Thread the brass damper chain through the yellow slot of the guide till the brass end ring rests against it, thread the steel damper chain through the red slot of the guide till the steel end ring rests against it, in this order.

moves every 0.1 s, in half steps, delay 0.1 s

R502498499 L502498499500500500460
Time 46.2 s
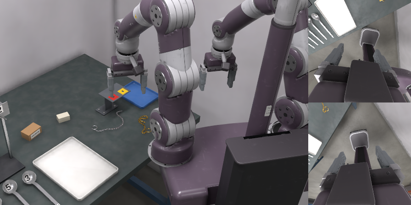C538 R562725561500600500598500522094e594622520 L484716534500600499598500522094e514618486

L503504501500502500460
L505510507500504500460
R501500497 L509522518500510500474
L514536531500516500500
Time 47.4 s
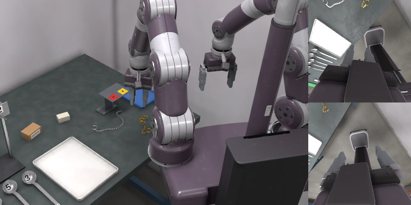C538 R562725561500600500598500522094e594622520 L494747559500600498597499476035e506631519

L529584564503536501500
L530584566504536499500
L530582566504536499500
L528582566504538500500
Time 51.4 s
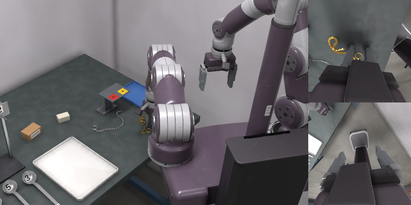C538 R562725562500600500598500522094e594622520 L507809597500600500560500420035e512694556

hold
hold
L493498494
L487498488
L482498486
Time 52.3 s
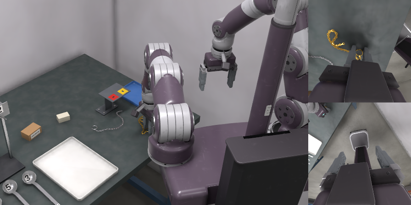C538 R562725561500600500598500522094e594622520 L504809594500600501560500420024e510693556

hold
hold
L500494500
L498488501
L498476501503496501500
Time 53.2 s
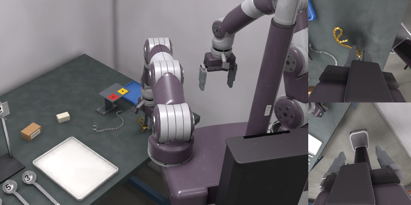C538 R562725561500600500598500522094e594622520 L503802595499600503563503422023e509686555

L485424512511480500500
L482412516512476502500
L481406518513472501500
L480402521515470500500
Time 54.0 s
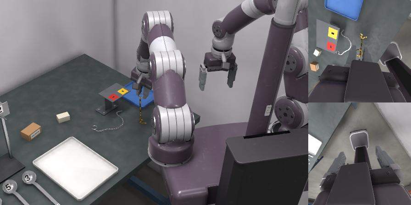C538 R562725561500600500598500522094e594622520 L495766603494597523586516452023e507657544

L478400521518470497500
L478400521519470495500
L478400521519470493500
L478400521519470493500
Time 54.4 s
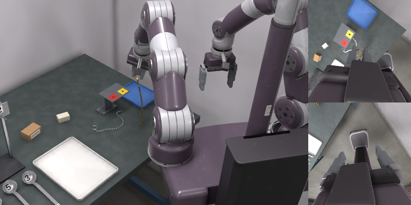C538 R562725561500600500598500522094e594622520 L490746607490594534595519476023e507646536

L478404521519472493500
L479412523519476493500
L479422523517478493500
L477434524515480494500
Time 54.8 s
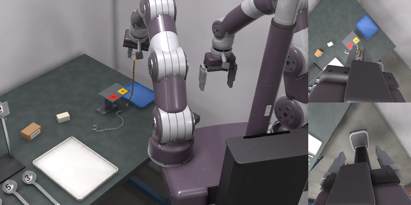C538 R562725561500600500598500522094e594622520 L486726612487589544599515498023e507638529

L477444524513484495500
L477456524509488496500
L478466526507490497500
L478480526506494498500
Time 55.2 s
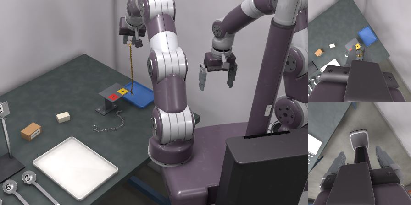C538 R562725561500600500598500522094e594622520 L481714618485585550599511511023e506636527

L481490523504496499500
L484496519
L487498516
L490500513
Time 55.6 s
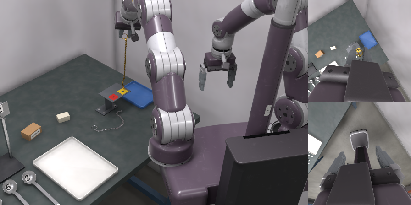C538 R562725561500600500598500522094e594622520 L476712623484584552598509515023e504639530

L491500510
L494500507
L497498503
hold
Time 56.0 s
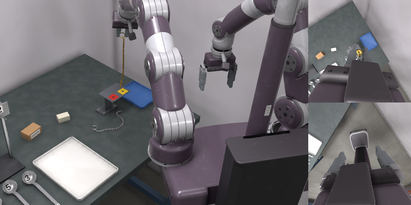C538 R562725561500600500598500522094e594622520 L474712626484584552598510515023e503642533

hold
hold
hold
hold
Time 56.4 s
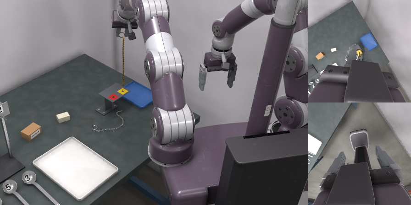C538 R562725561500600500598500522094e594622520 L474712626484584552598510515023e503642533

L503496497
hold
hold
hold
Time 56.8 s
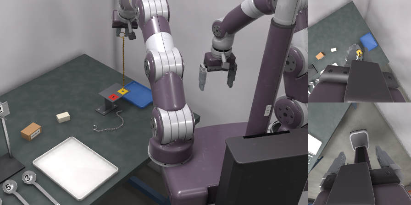C538 R562725561500600500598500522094e594622520 L474712626484584552598510515023e503642533

hold
hold
hold
hold
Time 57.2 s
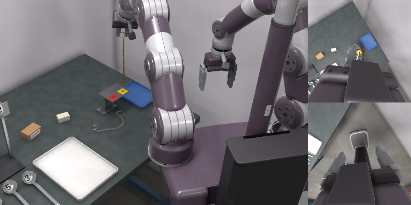C538 R562725561500600500598500522094e594622520 L474712626484584552598510515023e503642533

hold
hold
hold
hold
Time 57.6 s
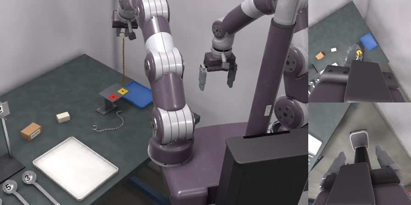C538 R562725561500600500598500522094e594622520 L474712626484584552598510515023e503642533

hold
hold
hold
hold
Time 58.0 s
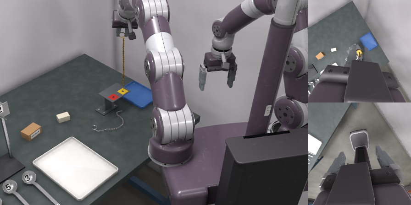C538 R562725561500600500598500522094e594622520 L474712626484584552598510515023e503642533

hold
hold
hold
hold
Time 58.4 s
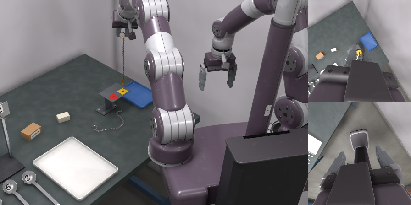C538 R562725561500600500598500522094e594622520 L474712626484584552598510515023e503642533

hold
hold
hold
hold
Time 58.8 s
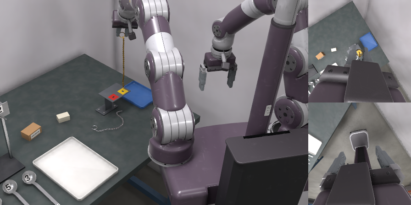C538 R562725561500600500598500522094e594622520 L474712626484584552598510515023e503642533

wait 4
L501500497
L501502497
L499504498
L500504500
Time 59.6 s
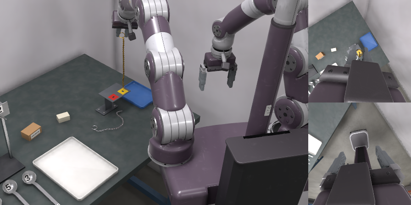C538 R562725561500600500598500522094e594622520 L474713626484584552598510515023e503642533

L500502500
L500502500
L499502498
L499504498
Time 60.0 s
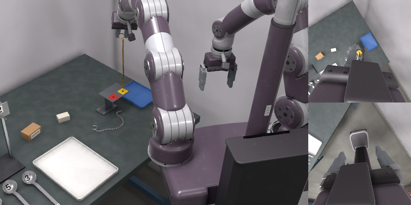C538 R562725561500600500598500522094e594622520 L473714626484584552598510515023e502642533

L501504497
L502504499
L502502499
L501502497
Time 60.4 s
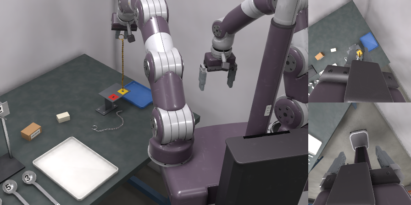C538 R562725561500600500598500522094e594622520 L473715626484584552598510515023e502643534

L501508497
L503512497
L503514497
L503514497
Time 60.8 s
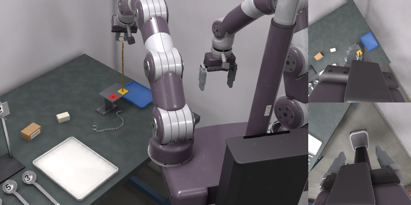C538 R562725561500600500598500522094e594622520 L473717626484584552598510515023e502644534

L502516495
L502516493
L502514493
L502514495
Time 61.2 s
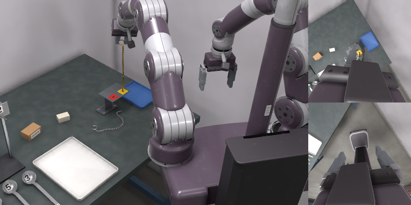C538 R562725561500600500598500522094e594622520 L473721626484584552598510515023e502644535

L503510497
L503508497
L503504497
hold
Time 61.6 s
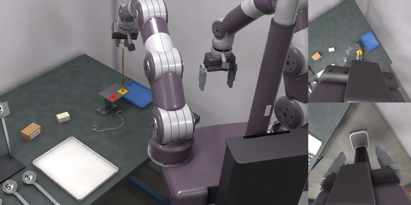C538 R562725561500600500598500522094e594622520 L473724625484584552598510515023e502645535

hold
hold
hold
hold
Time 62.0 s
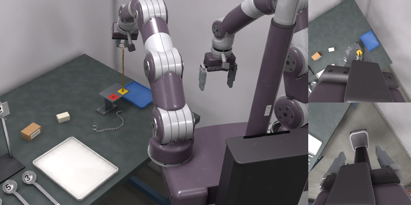C538 R562725561500600500598500522094e594622520 L473724625484584552598509515023e502645535

hold
L501504497
L501514497498500501500
L501526497496500500500
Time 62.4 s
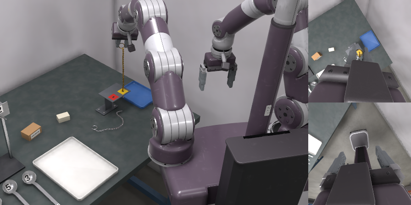C538 R562725561500600500598500522094e594622520 L473724625484584552598510515023e502645535

L502538499493500498500
L500552500490500497500
L500560500490500495500
L500564500490500495500
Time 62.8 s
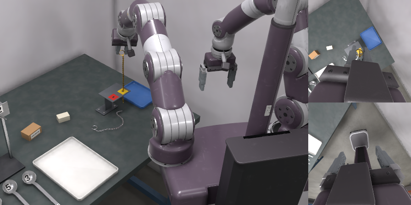C538 R562725561500600500598500522094e594622520 L473732626485587547599509514023e501650539

L501564497488500496500
L501564497488500498500
L502564499488500498500
L502564499488500498500
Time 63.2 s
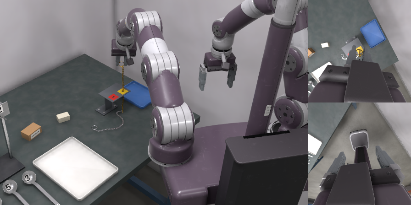C538 R562725561500600500598500522094e594622520 L473748626488592538599507514023e499660545

L502564499490500495500
L500564500490500495500
L500562500490500497500
L501560497490500497500
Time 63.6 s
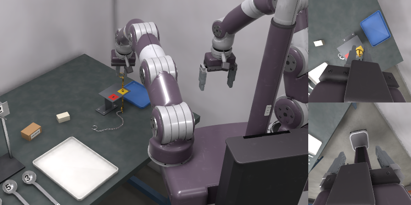C538 R562725561500600500598500522094e594622520 L473762626491595530599505513023e497672550

L501556497490500497500
L501546497493500498500
L502538499496500500500
L502526499
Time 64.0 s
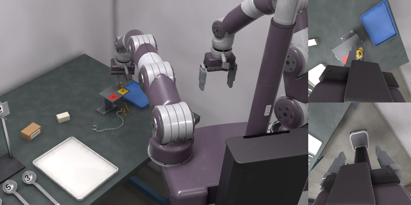C538 R562725561500600500598500522094e594622520 L473772626492597524599505513023e496684553

L501516497
L501508497
hold
hold
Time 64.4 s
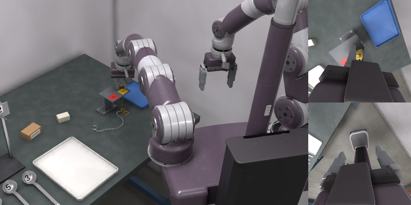C538 R562725561500600500598500522094e594622520 L473777626492597524599505513023e496689554

L501498497
hold
hold
hold
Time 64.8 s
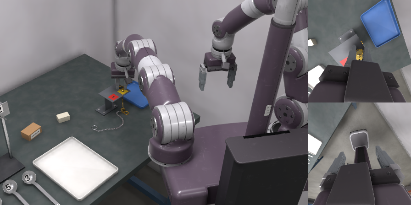C538 R562725561500600500598500522094e594622520 L473777626492597524599505513023e496689554

hold
hold
hold
hold
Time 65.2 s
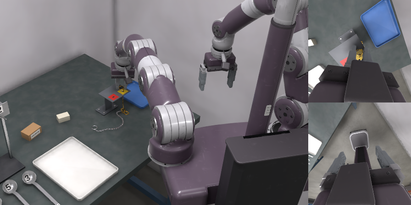C538 R562725561500600500598500522094e594622520 L473777626492597524599505513023e496689554

hold
L504498499500500500512
hold
L501498497
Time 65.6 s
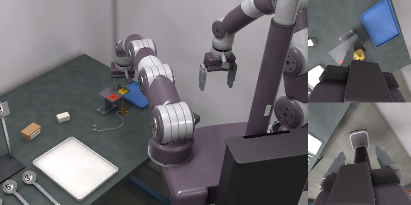C538 R562725561500600500598500522094e594622520 L473777626492597524599505513035e496689554

hold
hold
hold
hold
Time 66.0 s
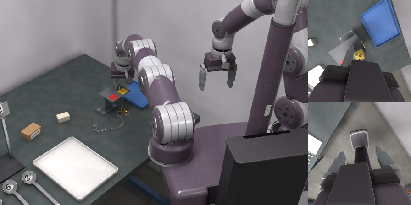C538 R562725561500600500598500522094e594622520 L473777626492597524599505513035e496689554

L502488495
L503476490
L497466482497502499500
L487462473496504500500
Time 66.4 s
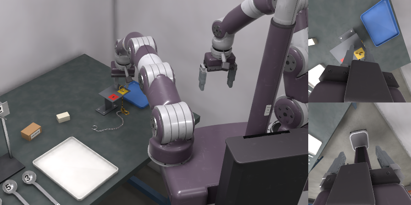C538 R562725561500600500598500522094e594622520 L473775625492597524599505513035e496686553

L475462458493506498500
L461464444491510499500
L445474431488514498500
L433486423486516497500
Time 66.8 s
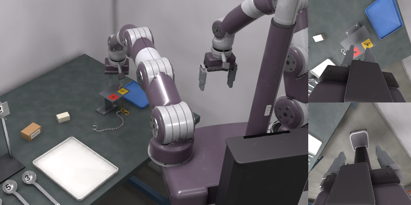C538 R562725561500600500598500522094e594622520 L466767616494598519600504507035e493676550

L428496421483516496500
L428504425484516498500
L439518438488514498500
L452536450490512497500
